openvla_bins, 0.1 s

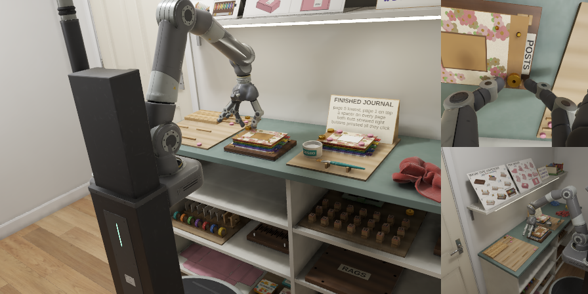R 115 -102 1642, 11 92 37, -81 -13 57, 34, tips 0 -30 176, 30 125 157, 0 27 178, -30 125 157. Base. Camera 1435, -11 -92 -37

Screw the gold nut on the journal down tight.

128 129 128 124 94 114 57 128 128 128 128 128 128 128 128 128 128 128 128 128 128 128
